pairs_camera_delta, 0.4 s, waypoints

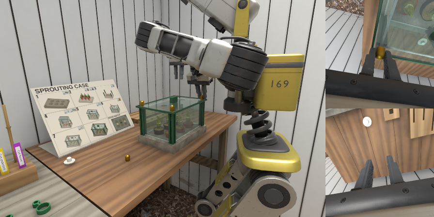R 100 -194 1131, 3 97 25, -79 -13 60, 29. L 195 -62 902, 24 83 50, -79 -13 60, 18. Base. Camera 1156, -2 -97 -25

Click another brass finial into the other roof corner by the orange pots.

R: position x=-23 y=+0 z=-50 rotation rx=+0.1 ry=+5.9 rz=+1.6 | L: position x=+0 y=-1 z=+0 rotation rx=-0.5 ry=+0.0 rz=+0.2 grip=+13 | base forward=+0 left=+0 turn_left=+0.0
